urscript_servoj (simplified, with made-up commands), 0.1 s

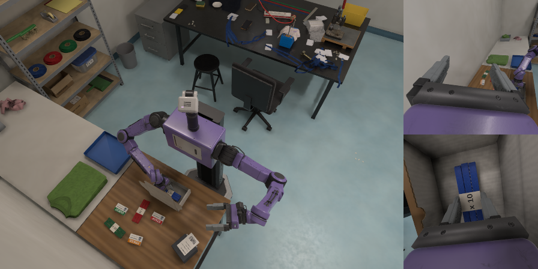R joints 44 49 94 121 37 66 -37, 322 -54 23, -1 41 -91, 100 1 0, 45. L joints 146 92 70 97 -5 -75 134, 467 359 638, 52 -85 -9, -80 -46 -38, 94. Torso joints 811. Base. Camera 738 538 1800, -44 -31 -84, -53 85 -4
right: servoj([0.7616, 0.8602, 1.6368, 2.1118, 0.6521, 1.1521, -0.6398])
right: rq_move(134)
left: servoj([2.5536, 1.6033, 1.2256, 1.6946, -0.0839, -1.3078, 2.3320])
left: rq_move(0)
set_torso([0.811])
set_base([0.000, 0.000, 0.0000])

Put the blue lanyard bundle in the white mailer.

right: servoj([0.7605, 0.8600, 1.6311, 2.1116, 0.6392, 1.1507, -0.6354])
right: rq_move(91)
set_base([0.000, 0.000, 0.0006])
